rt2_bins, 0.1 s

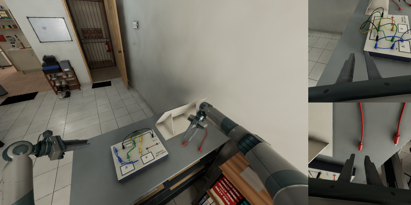R 628 -309 72, -30 48 -83, -85 -52 0, 28. L 568 353 187, 50 -59 -63, -75 -66 3, 28. Base. Camera 143 -8 766, 81 -8 -59, -10 -99 0

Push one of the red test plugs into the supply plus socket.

0 128 128 128 128 128 128 199 130 141 131 135 132 134 198 128 128 128
